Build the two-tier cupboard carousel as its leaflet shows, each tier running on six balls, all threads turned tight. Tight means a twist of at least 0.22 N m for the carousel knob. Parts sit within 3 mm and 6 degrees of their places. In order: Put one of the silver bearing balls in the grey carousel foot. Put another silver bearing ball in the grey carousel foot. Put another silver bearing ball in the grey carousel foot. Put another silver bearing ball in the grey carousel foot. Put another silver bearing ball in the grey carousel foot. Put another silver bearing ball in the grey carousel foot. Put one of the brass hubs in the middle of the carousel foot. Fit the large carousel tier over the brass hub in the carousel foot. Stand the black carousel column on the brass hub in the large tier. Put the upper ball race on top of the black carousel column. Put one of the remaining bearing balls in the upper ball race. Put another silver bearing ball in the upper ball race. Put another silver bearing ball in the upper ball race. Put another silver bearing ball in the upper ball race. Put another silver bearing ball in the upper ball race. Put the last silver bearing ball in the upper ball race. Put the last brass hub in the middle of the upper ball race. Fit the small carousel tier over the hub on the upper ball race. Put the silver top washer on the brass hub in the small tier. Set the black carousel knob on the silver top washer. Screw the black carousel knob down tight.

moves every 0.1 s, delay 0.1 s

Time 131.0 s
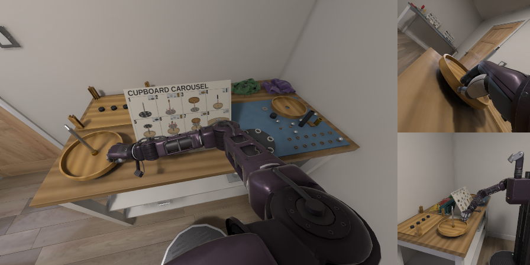C549 R416619318446584509416445505000t513535604i518548606m504545605r490542603l478542591e525585322 E474549

R500500499500500500500t498514495i499489496m500496498r501496498
Rt501500500i500499500m500499500r500500501
Rt500498500i500502500m500502500r500502500l500502500
Rt500496500i500504500m500504500r500503499l500504500
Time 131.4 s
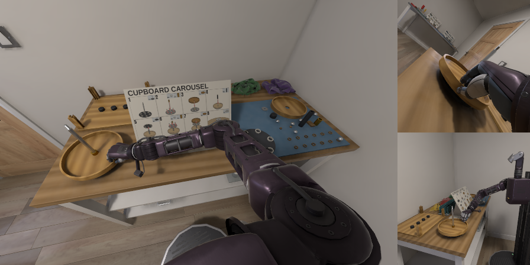C549 R416619318446584509416446505001t514534604i518549606m503545606r490543603l478543591e525584322 E474549

Rt499491500i500508500m500507499r500510499l499510501
R499500499t499490500i500507499m500509500r500510499l499510501
Rt499492500i499503499m500507500l499509501
Rt499497500m500503500r500505500l499506500
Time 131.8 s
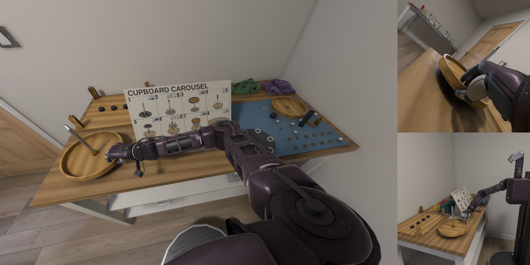C549 R416619318446584509416445505017t513525604i518556606m503553605r490552602l477552591e525584322 E474549

Ri500498500
Rt500501500
R500497499i500499500
R500492499
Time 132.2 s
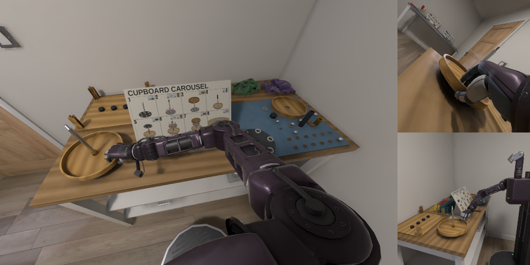C549 R416619318446584509416445505019t512524604i518555605m503555605r490555602l477557591e525585322 E474549

R500487499e499487507
R499482498e499484508
R499479499
R500477499
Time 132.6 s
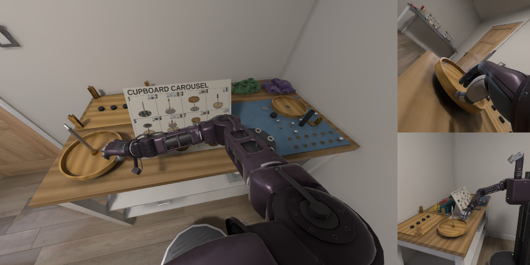C549 R416613317446584509416445505018t512524604i517555605m503555605r490555602l477557591e525580324 E474549

R500482499
hold
hold
hold
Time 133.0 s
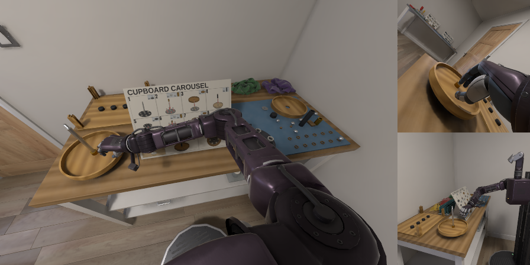C549 R416607318446584509416445505018t512524604i517555605m503555605r490555602l477557591e525575326 E474549

hold
R500499499t500496501i500505501m500497498r500499500
Rt500486502i499516502m501487488r500490494l501496499
Rt500474501i497527501m501481472r501481480l504485491
Rt500471498i495527498m501485466r502479463l506476476
Rt500477497i496520496m501494472r502487463l505481467
